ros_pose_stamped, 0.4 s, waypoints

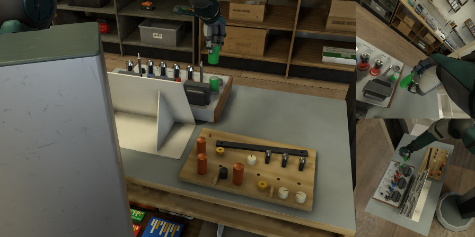R 540 -451 277, 0 0 -100, 71 -70 0, 28, tips 15 26 124, 24 69 125, 6 69 125. Base. Camera -492 -138 767, 80 -14 -59, -20 -98 -3
pose: {position: {x: 0.5405, y: -0.4513, z: 0.2770}, orientation: {x: -0.922, y: -0.388, z: 0.002, w: 0.002}}
gripper: {position: 0.0282}
thumb: {thumb_x: 0.0155, thumb_y: 0.0261, thumb_z: 0.1240}
index: {index_x: 0.0236, index_y: 0.0691, index_z: 0.1252}
middle: {middle_x: 0.0063, middle_y: 0.0693, middle_z: 0.1248}
base: {forward: 0.0000, left: 0.0000, turn_left: 0.000}

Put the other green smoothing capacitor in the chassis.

pose: {position: {x: 0.6507, y: -0.5035, z: 0.2962}, orientation: {x: -0.912, y: -0.410, z: -0.001, w: -0.002}}
gripper: {position: 0.0134}
thumb: {thumb_x: 0.0162, thumb_y: 0.0380, thumb_z: 0.1214}
index: {index_x: 0.0228, index_y: 0.0631, index_z: 0.1240}
middle: {middle_x: 0.0062, middle_y: 0.0642, middle_z: 0.1233}
